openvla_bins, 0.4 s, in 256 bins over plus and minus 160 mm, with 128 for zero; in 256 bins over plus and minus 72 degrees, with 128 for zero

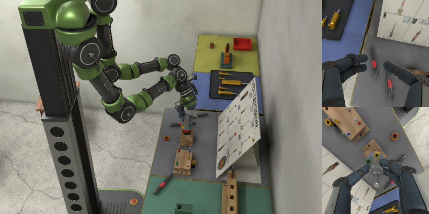R 133 60 1887, 1 78 63, -74 -42 52, 21, tips 0 -20 144, 12 18 146, -12 18 146. L 190 -48 2050, 59 65 48, -4 62 -78, 32, tips 0 25 130, 12 -24 131, -12 -24 131. Base. Camera 2223, -2 -78 -62

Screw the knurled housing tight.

128 128 127 129 157 152 12 128 128 128 128 127 128 128 128 128 128 128 128 128 128 128 65 128 128 128 128 128 128 128 128 128 128 128 128
